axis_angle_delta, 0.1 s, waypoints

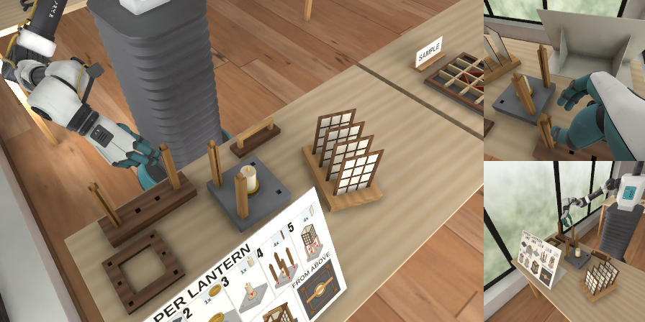R 514 -347 227, 5 57 -82, 100 -8 1, 32, tips 15 23 124, 23 70 125, 7 70 126, -10 40 66, -22 39 60. Base. Camera 1049 -519 833, -47 39 -79, 67 74 -3

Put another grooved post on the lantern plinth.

position: -0.4 0.4 -0.3; rotation: 0.14 -0.03 0.99 0.4; gripper: 3.2; thumb: 0.0 0.0 0.0; index: 0.0 0.0 0.0; middle: 0.0 0.1 0.0; ring: 0.0 0.0 -0.1; little: 0.1 0.0 0.0
base: 0.0 0.0 -0.1
